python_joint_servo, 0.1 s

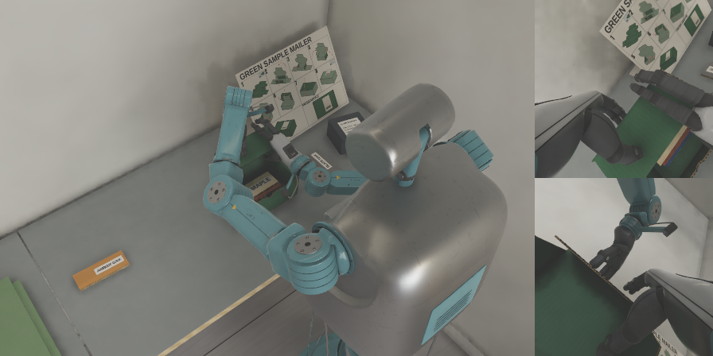R joints 29 16 -57 95 -72 -51 92, 574 -43 1014, 91 7 -42, 42 3 91, 96, tips 15 -12 123, 21 103 125, 4 107 125. L joints 76 4 -55 62 44 -92 33, 582 35 1030, -29 6 -95, -93 20 30, 52, tips 15 -12 124, 21 -79 126, 4 -79 125. Torso joints 362. Base. Camera -342 675 2181, 51 -41 -75, -62 -78 1
right.servo_j([0.510, 0.273, -0.986, 1.662, -1.262, -0.893, 1.611])
right.gripper.move(0.096)
right.move_thumb(0.015, -0.012, 0.123)
right.move_index(0.021, 0.103, 0.125)
right.move_middle(0.004, 0.107, 0.125)
left.servo_j([1.318, 0.066, -0.955, 1.084, 0.776, -1.601, 0.568])
left.gripper.move(0.052)
left.move_thumb(0.015, -0.012, 0.124)
left.move_index(0.021, -0.079, 0.126)
left.move_middle(0.004, -0.079, 0.125)
torso.move(0.362)
base.move(0.000, 0.000, 0.000)

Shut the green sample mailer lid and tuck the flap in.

right.servo_j([0.467, 0.323, -1.001, 1.834, -1.205, -0.953, 1.495])
right.move_index(0.021, 0.107, 0.123)
left.servo_j([1.293, 0.083, -0.961, 1.132, 0.765, -1.599, 0.590])
left.gripper.move(0.049)
left.move_thumb(0.015, -0.016, 0.124)
left.move_middle(0.004, -0.080, 0.125)
